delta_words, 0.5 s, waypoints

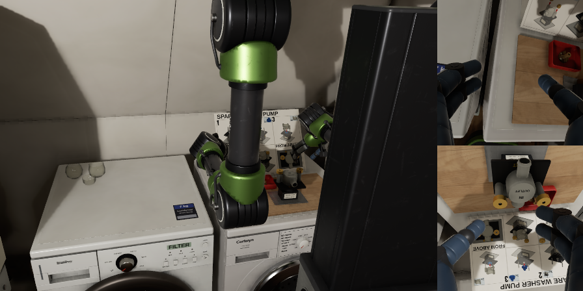R 344 566 1220, -19 88 44, -95 -5 -31, 60, tips 0 -39 146, 12 38 147, -12 38 146. L 30 588 1155, -4 74 67, 94 -19 27, 67, tips 0 43 145, 12 -41 146, -12 -42 147. Base. Camera 772, 1 40 92, 100 -3 0

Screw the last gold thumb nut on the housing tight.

R right 34 up 14 near 14 tipaway 13 cw 8 tipleft 3 open 1t500499499i500500500m500500500 L left 1 down 1 away 1 tipaway 0 open 1i500499500m500499500 B500500500
